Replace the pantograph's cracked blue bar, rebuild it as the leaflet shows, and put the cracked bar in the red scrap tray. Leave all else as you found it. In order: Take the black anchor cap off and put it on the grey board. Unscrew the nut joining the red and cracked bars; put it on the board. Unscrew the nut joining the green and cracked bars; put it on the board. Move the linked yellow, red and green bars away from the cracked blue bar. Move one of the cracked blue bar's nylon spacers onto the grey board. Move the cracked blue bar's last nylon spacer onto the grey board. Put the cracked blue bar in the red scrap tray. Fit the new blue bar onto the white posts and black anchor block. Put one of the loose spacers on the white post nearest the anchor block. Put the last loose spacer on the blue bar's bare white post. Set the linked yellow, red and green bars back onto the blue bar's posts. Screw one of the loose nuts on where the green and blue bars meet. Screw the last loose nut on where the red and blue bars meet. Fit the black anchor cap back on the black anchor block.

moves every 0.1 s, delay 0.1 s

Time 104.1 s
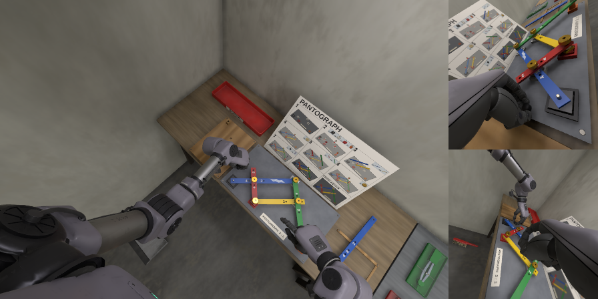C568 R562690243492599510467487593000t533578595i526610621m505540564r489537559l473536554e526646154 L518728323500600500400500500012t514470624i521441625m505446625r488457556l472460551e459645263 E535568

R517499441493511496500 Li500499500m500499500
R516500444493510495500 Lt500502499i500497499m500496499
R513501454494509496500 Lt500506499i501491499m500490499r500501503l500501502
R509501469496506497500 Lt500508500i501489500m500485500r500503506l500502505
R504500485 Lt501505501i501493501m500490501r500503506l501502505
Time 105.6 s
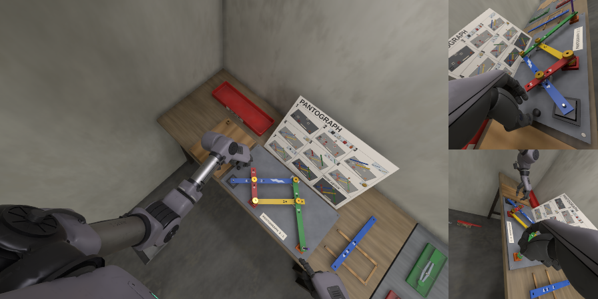C568 R570690216500600500482500598000t533578595i526610621m505540564r489537559l473536554e538628123 L518715323500600500400500500028t515475624i522432625m505431626r489460566l473462559e458646258 E535568

L500489500
hold
hold
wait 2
B501499494
B503498484
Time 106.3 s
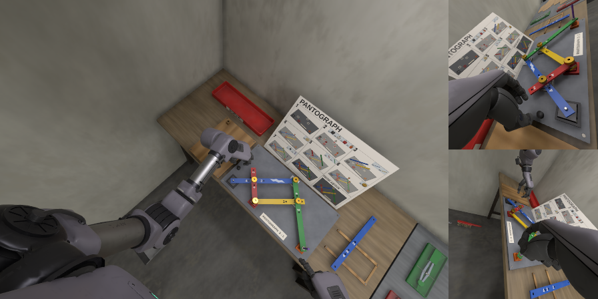C568 R570690216500600500482500598000t533578595i526610621m505540564r489537559l473536554e538628123 L518711323500600500400500500028t515475624i522432625m505431626r489460566l473462559e457647257 E535568

B505496471
B507494459
B509491449
L501500499 B511490441
B512489432
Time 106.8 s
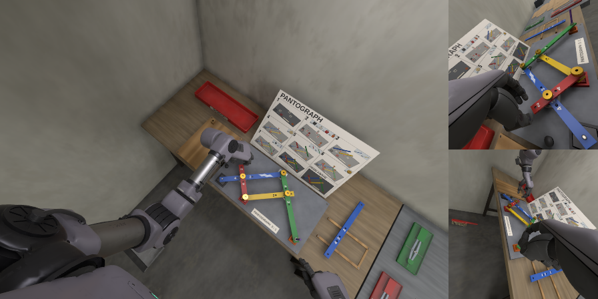C569 R570696212500600500484500599000t533578595i526610621m505540564r489537559l473536554e537634119 L520717319500600500400500502028t515475624i522432625m505431626r489460566l473462559e458652254 E535568

B513488425
B513487422
B514487419
B514487418
B514487419
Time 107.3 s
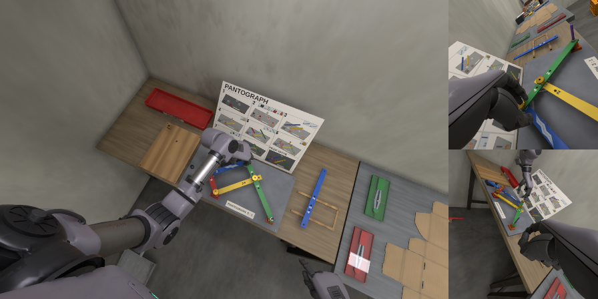C568 R569696210500600500488500599000t533578595i526610621m505540564r489537559l473536554e531633117 L524717320500600500400500506028t515475624i522432625m505431626r489460566l473462559e462652258 E535568

B513487422
B513488427
B512490433
B510491441
B509492449
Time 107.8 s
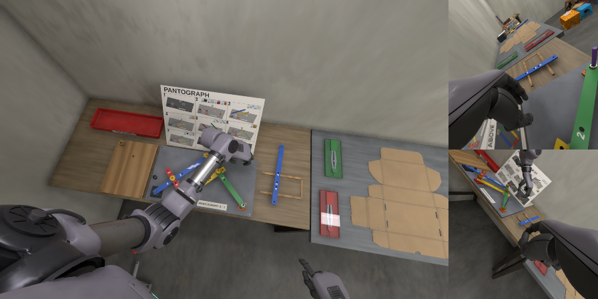C568 R569689215500600500485500599000t533578595i526610621m505540564r489537559l473536554e535627123 L520710323500600500400500503028t515475624i522432625m505431626r489460566l473462559e457646259 E535568

B507494460
B505496471
B503498485
hold
hold
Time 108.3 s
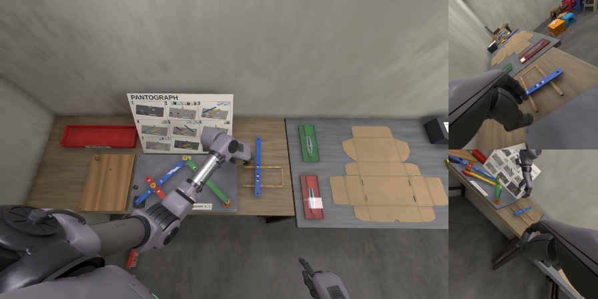C568 R566693215500600500482500598000t533578595i526610621m505540564r489537559l473536554e535631121 L514714321500600500400500500028t515475624i522432625m505431626r489460566l473462559e454650255 E535568

hold
hold
hold
hold
L489500497t500502500i500498500m500498500
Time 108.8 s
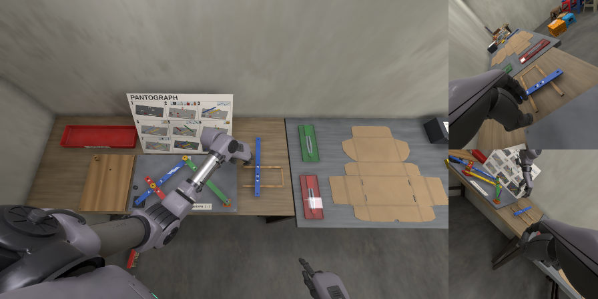C568 R566693215500600500482500598000t533578595i526610621m505540564r489537559l473536554e535631122 L514714321500600500400500500028t515475624i522432625m505431626r489460566l473462559e453650255 E535568

L477500494t500505500i500495500m500495500
L460501490
L450501488
L444501486
L443501485
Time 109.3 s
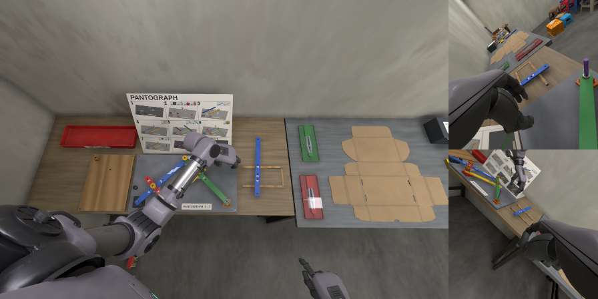C568 R569694216500600500482500598000t533578595i526610621m505540564r489537559l473536554e538632123 L499715318500600500400500500038t515479624i523427625m505427626r489460566l473462559e443653251 E535568

L441501485
L440501485
L441501485
L441501485
L442501485
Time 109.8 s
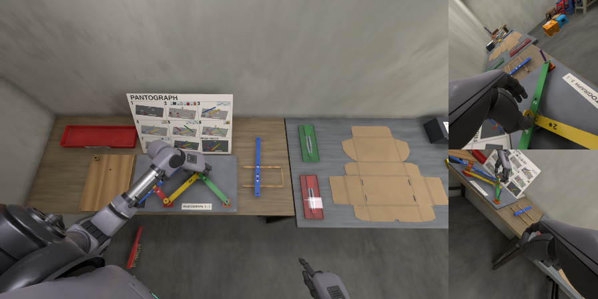C568 R566693215500600500482500598000t533578595i526610621m505540564r489537559l473536554e535631122 L464715308500600500400500500038t515479624i523427625m505426626r489460566l473462559e402646243 E535568

L441500485
L442500486
L442501486
L444501486
L446501486
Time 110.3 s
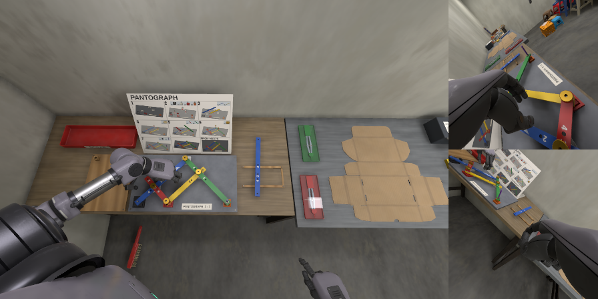C568 R566693215500600500482500598000t533578595i526610621m505540564r489537559l473536554e535631122 L437715302500600500400500500038t515479624i523427625m505426626r489460566l473462559e376629245 E535568

L458501489
L472500493
L487500496
L494500499
hold
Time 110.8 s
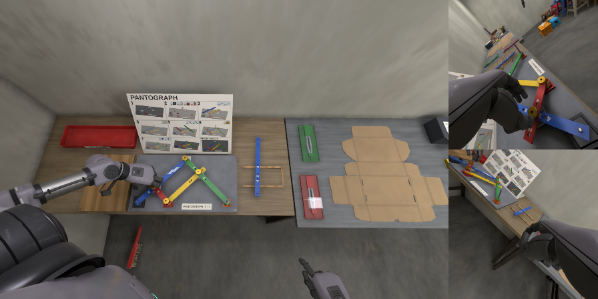C568 R566693215500600500482500598000t533578595i526610621m505540564r489537559l473536554e535631122 L421715297500600500400500500038t515479624i523427625m505426626r489460566l473462559e362611252 E535568

hold
hold
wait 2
L500509500
L500518500500500499500
L501521499
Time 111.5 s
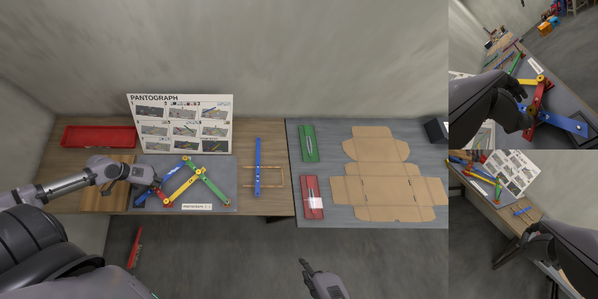C568 R566693215500600500482500598000t533578595i526610621m505540564r489537559l473536554e535631122 L421717298500600500400500500038t515479624i523427625m505426626r489460566l473462559e362613251 E535568

L501517499
L500510500
hold
hold
Lt500498500i500501500m500502500
Lt500495500i500504500m500506500
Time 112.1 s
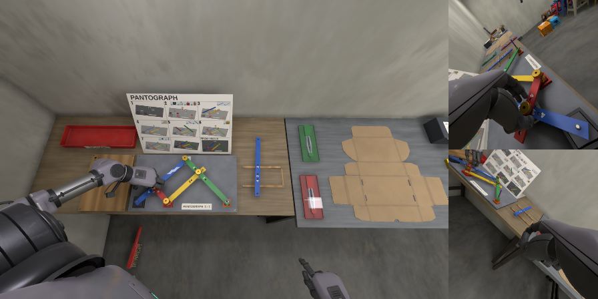C568 R569694216500600500482500598000t533578595i526610621m505540564r489537559l473536554e538632123 L424724298501600500400501500038t515479624i523427625m505426626r489460566l473462559e370621249 E535568

Li500504500
Lt500496500i500504500m500506500
Lt500496500i500504500m500506500
Li500504500m500506500
Lt500496500i500505500m500506500
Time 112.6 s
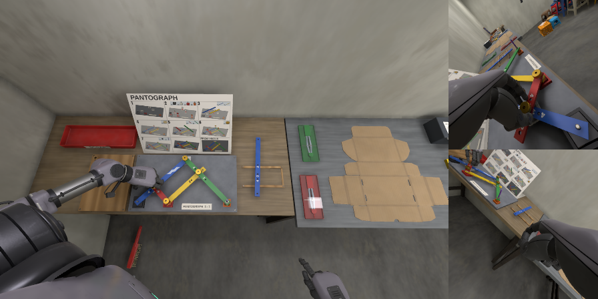C568 R566693215500600500482500598000t533578595i526610621m505540564r489537559l473536554e535631122 L421723297500600500400500500025t515474624i522432625m505435626r489460566l473462559e367620248 E535568

Lt500501500i500505500m500501499
Li500505500m500500499
Lt500499500i500501500m500502499
Lt501484496i500506498m500509497r500500499l500500499
Lt503472491i499512495m500514494r500500497l500500497
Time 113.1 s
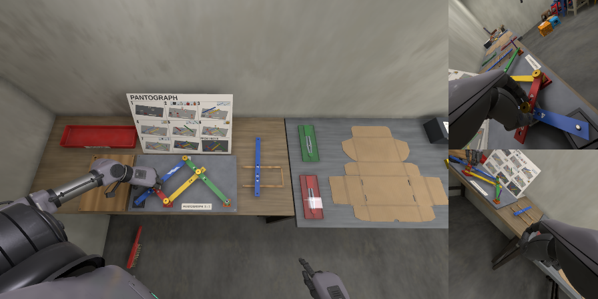C568 R569694216500600500482500598000t533578595i526610621m505540564r489537559l473536554e538632123 L424724298501600500400501500022t515474624i522437626m505437626r489460566l473462559e370621249 E535568

Lt503472490i499513495m500515494
Li499513495m500515493r500500497l500500498
Lr500500497l500500498
Ll500500498
Lr500500497l500500498
hold
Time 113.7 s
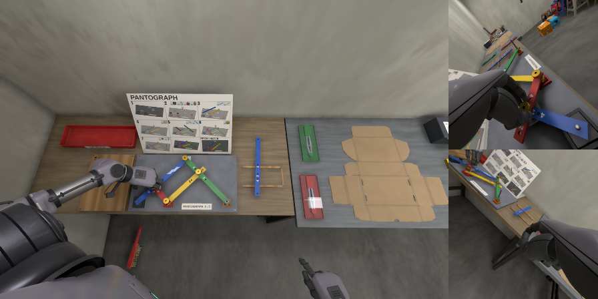C568 R569694216500600500482500598000t533578595i526610621m505540564r489537559l473536554e538632123 L424724298500600500400500500018t515471624i522439625m505438625r489460561l473462555e370621249 E535568

Li499512496r500499497l500499498
hold
hold
Lt502474490m500515493r500499498l500499498
L500500501
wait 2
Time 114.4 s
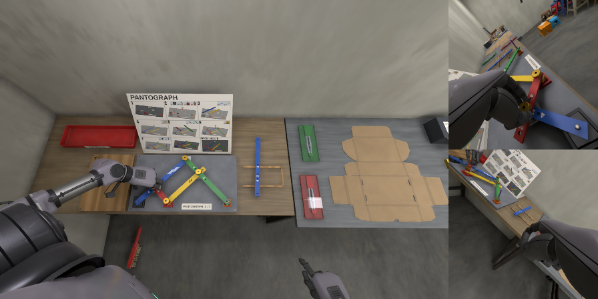C568 R566693215500600500482500598000t533578595i526610621m505540564r489537559l473536554e535631122 L421723297500600500400500500018t515471624i522438625m505438625r488458556l472461551e367620248 E535568

L500499501500489500500t503468487i499515495m500518492r500499500l500499500
L500500501500478500500t503465484i499517493m500520490
L500500500500467501500t503466485
L499500501500461501500t504468487i499516494m500518491
L499500501501459500500t506468486
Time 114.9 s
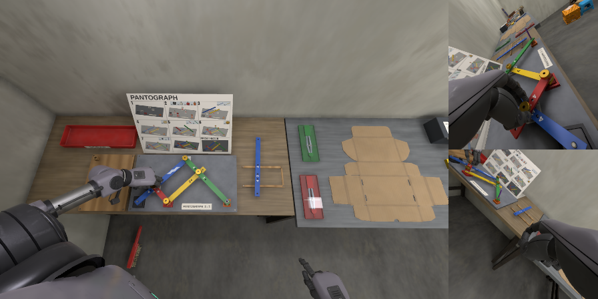C568 R569694216500600500482500598000t533578595i526610621m505540564r489537559l473536554e538632123 L424724298500600500406500466017t513470624i522439625m505438625r488457556l472460551e369621243 E535568

L499500501501460500500t507466485i499516494m500519491
L499500501501461501500t507464483i499518493m500520490
L499500501500463501500
L500500501501464501500
L500500501501464501500
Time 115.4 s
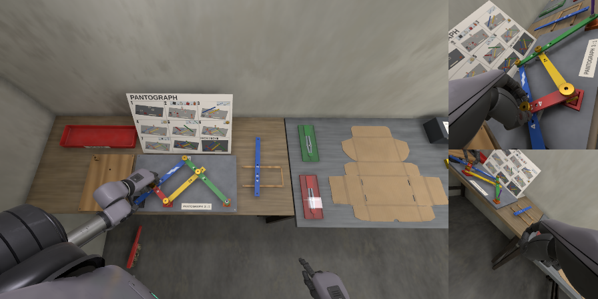C568 R569694216500600500482500598000t533578595i526610621m505540564r489537559l473536554e538632123 L424724298500600499454500411017t514470624i522438625m505438625r488457556l472460551e382629219 E535568

L500500500501460500500
L499500501500453500500
L500500501500448500500
L500500500500445501500
L500500500500444501500
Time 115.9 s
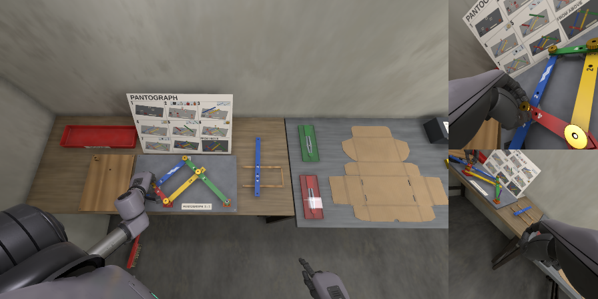C568 R569694216500600500482500598000t533578595i526610621m505540564r489537559l473536554e538632123 L424724298501600500524499403017t514470624i522438625m505438625r488457556l472460551e394636212 E535568

L500500500500444501500
L500499500500445500500
L500499500499445500500
L500500500499445500500
L500500501499445500500
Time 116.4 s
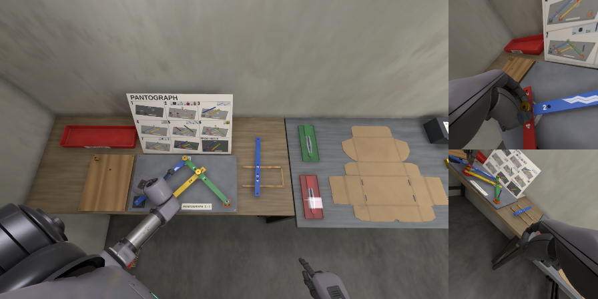C568 R569694216500600500482500598000t533578595i526610621m505540564r489537559l473536554e538632123 L424724299501600501594499466017t514470624i522438625m505438625r488457556l472460551e415647218 E535568

L501500501499444500500
L501499500498446500500
L501499500498451500500
L501499501498460500500
L501500501499474499500t503479493i499511497m500512495
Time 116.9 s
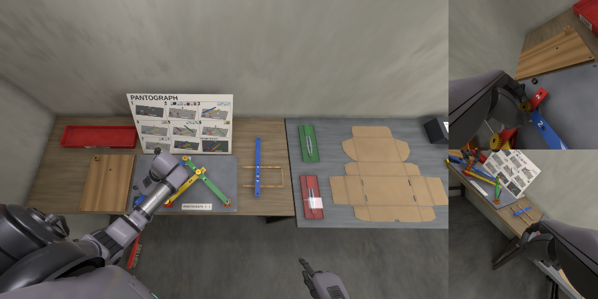C568 R566693215500600500482500598000t533578595i526610621m505540564r489537559l473536554e535631121 L421723298499600501584500555017t515470624i522438625m505438625r488457556l472460551e417651237 E535568

Lt500498500i500501500m500501500
L500500501500497499500t500501500i500499500m500499500
L501500500
Lt500500499i500500499m500500499
L501500500500501500500t500501499i500500499m500500499
L501500500500506500500t500504500i500496500m500497500
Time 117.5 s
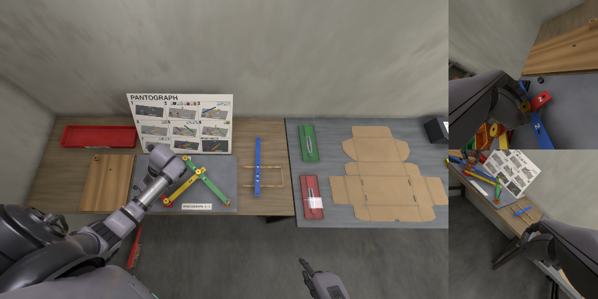C568 R566693215500600500482500598000t533578595i526610621m505540564r489537559l473536554e535631122 L421723298500600500574500568022t514472624i522435625m505436626r488457556l472460551e415651242 E535568

L500500500500516500500t500504500i500495500m500495499r500502504l500502504
L500500500500529500500t501502501i500495500r500501505l500501504
L500500500500543500500i500499500m500498500r500500506l500501505
L500500499500553500500i500501500r500501506l500501504
L500501498500557500500t500499500l500501504
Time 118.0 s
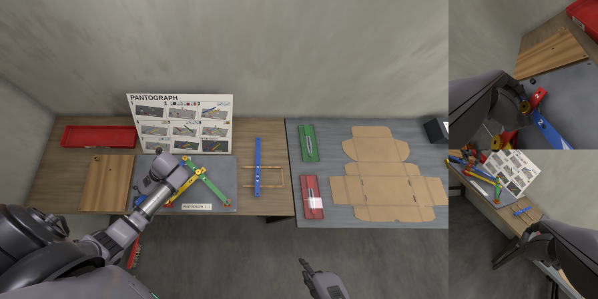C568 R566693215500600500482500598000t533578595i526610621m505540564r489537559l473536554e535631122 L421723298500600500594500535030t515476624i523430625m505431625r488458561l473461555e417651234 E535568

L499500499501559500500m500501500r500501503
L499500499501559500500
L499500500501557500500
L500500500501557500500
L500500500501557499500
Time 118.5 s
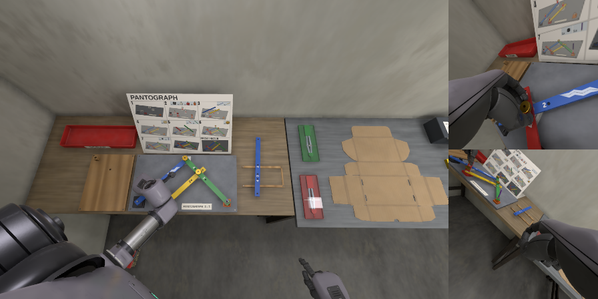C568 R569694216500600500482500598000t533578595i526610621m505540564r489537559l473536554e538632123 L424724299500600499579500439028t515475624i522432625m505432625r489460566l473462559e412645215 E535568

L499500499501558499500
L499500500500555499500
L499499500500553499500
L500499500500549498500
L499499500500543499500
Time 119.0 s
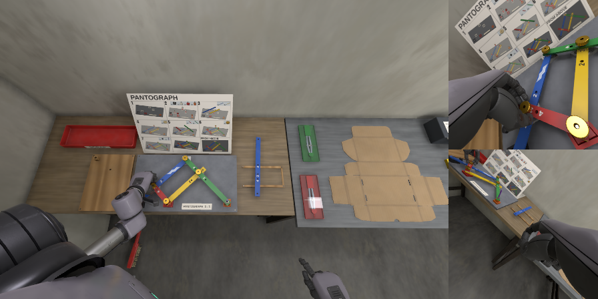C568 R566693215500600500482500598000t533578595i526610621m505540564r489537559l473536554e535631122 L421723298499600500493500400028t515475624i522432625m505432625r489460566l473462559e388632212 E535568

L499500500500538499500
L500500500500536499500
L500500500500535499500
L500500500500536500500
L500499500499538500500
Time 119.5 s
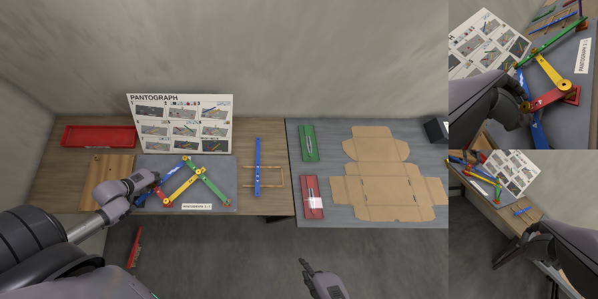C568 R566693215500600500482500598000t533578595i526610621m505540564r489537559l473536554e535631122 L421723297500600501431501427028t515475624i522432625m505432625r489460566l473462559e374625224 E535568

L500499500499540500500
L500499501499545500500
L500499500499548499500
L501498501499553499500
L500499500499556500500
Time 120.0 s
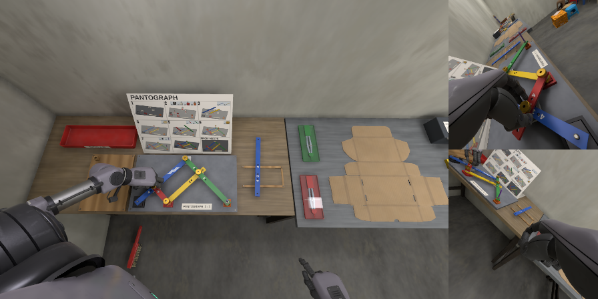C568 R566693215500600500482500598000t533578595i526610621m505540564r489537559l473536554e535631122 L421723298500600501400500492028t515475624i522431625m505432625r489460566l473462559e367620246 E535568

L500500501499559500500
L500500500499558500500
L499500501499558501500
L499500500500559502500
L499500501500558502500
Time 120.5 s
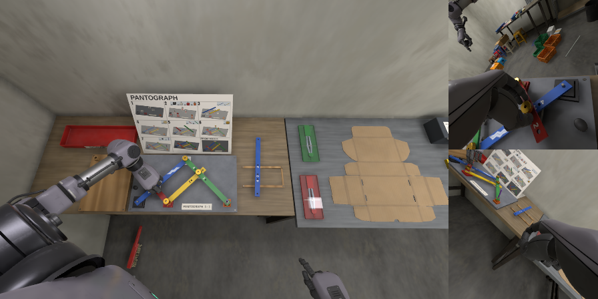C568 R566693215500600500482500598000t533578595i526610621m505540564r489537559l473536554e535631122 L421723298502600501440500580028t515475624i522431625m505432625r489460566l473462559e382633256 E535568

L500500500499554502500
L500500500499542502500
L500499500500530502500t500498500i500502500m500502500
L499499500500516502500t500495500i500504500m500505500
L499500500500505502500i500504500m500505500
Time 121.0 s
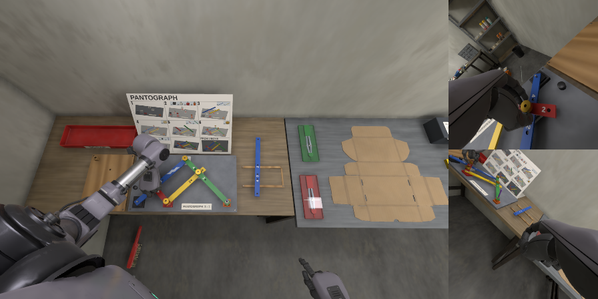C568 R569694216500600500482500598000t533578595i526610621m505540564r489537559l473536554e538632123 L424724299502600500518500598028t515474624i522432625m505432625r489460566l473462559e404647254 E535568

Lt500495500i500504500m500505500
Lt500501500i500499500m500505500
Lt501490497i500505499m500504498
Lt503475491i499512496m500510495r500500497l500500498
Lt504467486i499516494m500514492
Lt503473490i499513496m500512495r500500497l500500497
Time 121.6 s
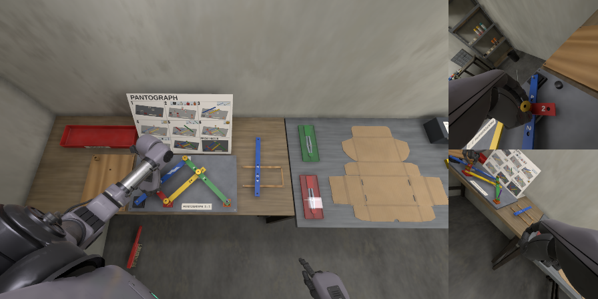C568 R569694216500600500482500598000t533578595i526610621m505540564r489537559l473536554e538632123 L424724299500600500522500598018t515470624i522435625m505438625r489460565l473462559e406648253 E535568

Lt503473489i499514495m500513494r500500497
Lt503472489l500500498
Lt504471488i499515495r500500497l500500498
Lm500514494r500499497l500500498
Lt504470487l500499498
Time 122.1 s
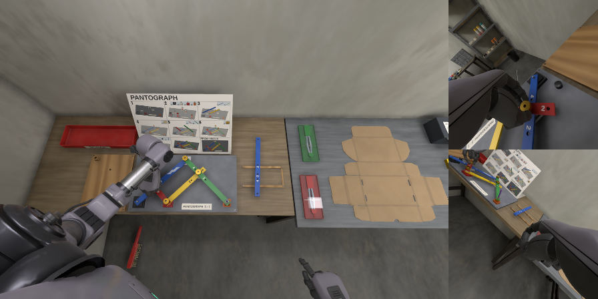C568 R569694216500600500482500598000t533578595i526610621m505540564r489537559l473536554e538632123 L424724299500600500522500598017t515469624i522436625m505438625r489459560l473462555e406648253 E535568

Lt504469487i499516495m500515493r500499498l500499498
Lr500499498l500499498
L500500499t504468486i499517494l500499498
Lm500516493r500499499
Lt505467485m500516492l500499499
Lt505466484i499518493
hold
L499500499500493500500t505467486i499517494
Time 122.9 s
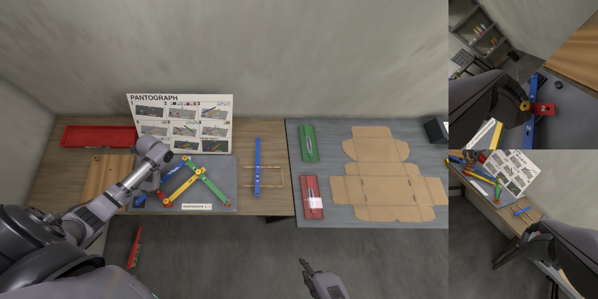C568 R569694216500600500482500598000t533578595i526610621m505540564r489537559l473536554e538632123 L424724299500600500522500598017t515469624i522436625m505438625r488457556l472460551e406648253 E535568

L499500499500481500500t505468486m500515493
L499500499500466500500t505469486i499516494
L499500499500453500500t505469487i499515495
L499500499500445499500m500514494
L499500499499443499500
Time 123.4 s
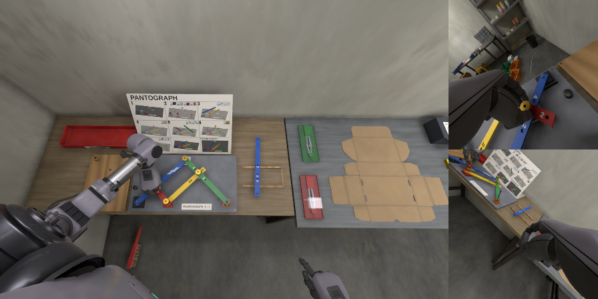C568 R569694216500600500482500598000t533578595i526610621m505540564r489537559l473536554e538632123 L423724299500600501479499598017t515469624i522436625m505438625r488457556l472460551e395642256 E535568

L500500498499441499500t504470488
L500500498500441499500
L500500498500443499500
L500501499500442499500
L501501499500445500500
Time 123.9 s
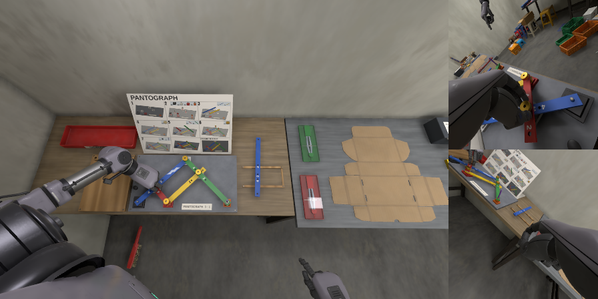C568 R566693215500600500482500598000t533578595i526610621m505540564r489537559l473536554e535631121 L421723297499600500406500534017t514469624i522436625m505438625r488457556l472460551e371624253 E535568

L500501498501448500500
L501501498501452500500
L501501499501457500500
L501501499501460500500t506471488
L500501499501462500500
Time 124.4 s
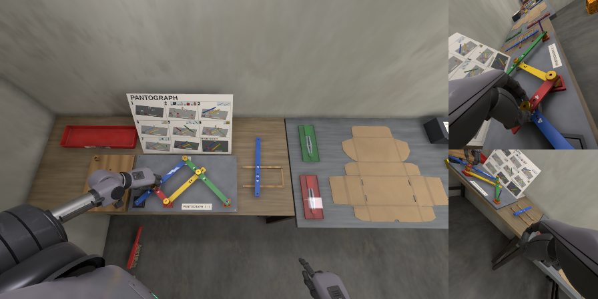C568 R566693215500600500482500598000t533578595i526610621m505540564r489537559l473536554e535631122 L421723297500600499417499444017t514469624i522436625m505438625r488457556l472460551e370623230 E535568

L500501499501462500500
L501501500501463500500
L501501500501463501500
L501501500501458501500
L501501500501452501500
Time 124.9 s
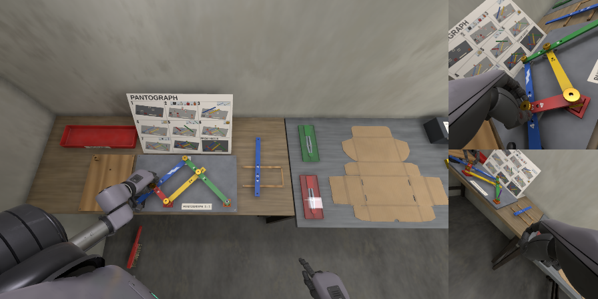C568 R566693215500600500482500598000t533578595i526610621m505540564r489537559l473536554e535631122 L421722297500600499461499408017t515469624i522436625m505438625r488457556l472460551e380628216 E535568

L501500500501447500500
L501500500501444500500
L501500501500443501500
L501500501500442501500
L501500501500442501500
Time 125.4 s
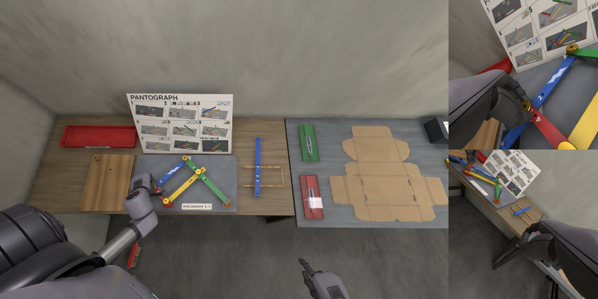C568 R566693215500600500482500598000t533578595i526610621m505540564r489537559l473536554e535631122 L421722297501600500558499419017t515469624i522436625m505439625r488457556l472460551e404641211 E535568

L501500500500442501500
L501500501499441501500
L500500501499441501500
L500500501499442501500
L500500501499444500500
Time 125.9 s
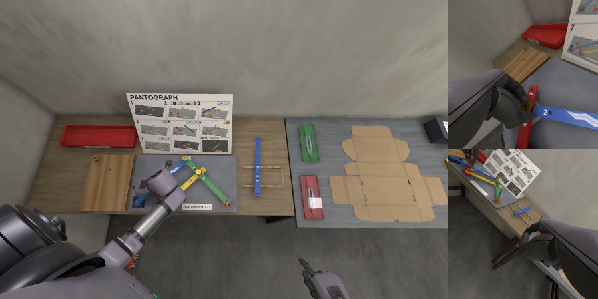C568 R569694216500600500482500598000t533578595i526610621m505540564r489537559l473536554e538632123 L424724298501600501600499507017t516469624i522436625m505439625r488457556l472460551e420651230 E535568

L500500501499450500500
L500500500498462501500t503473489i499513495m500512494
L500500500499478501500t501487497i500506499m500505498
L499500500499491500500t500501500i500500501m500500501
Li500499500m500499500
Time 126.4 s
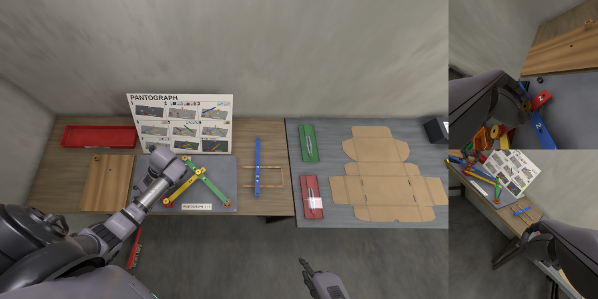C568 R569694216500600500482500598000t533578595i526610621m505540564r489537559l473536554e538632123 L424724299500600501575500566018t515469624i522436625m505438625r488457556l472460551e418652242 E535568

L500500500
L500500500500509500500t501499499i500499499m500499499
L500500500500520500500t501501500i500498500m500498500
L500501499500534500500t501504500i500496500m500496500
L500501500500546500500m500496500
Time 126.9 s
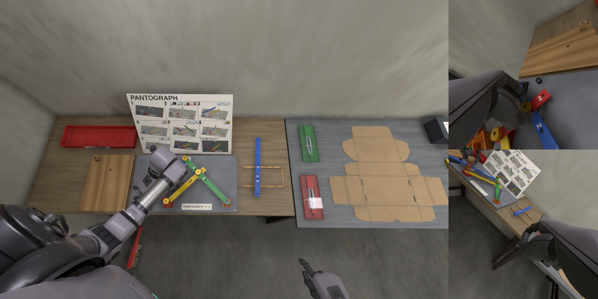C568 R566693215500600500482500598000t533578595i526610621m505540564r489537559l473536554e535631122 L421723298500600500582500557022t516472624i522434625m505436625r488457556l472460551e416651239 E535568

L500500499501554500500i500499500
L500500499501557500500t499501500r500502504l500501504
L500500499501557500500t499500500r500501505l501503505
L500500500501558500500t499499500r500501505l501502506
L500499500501558500500r500501505l500501504
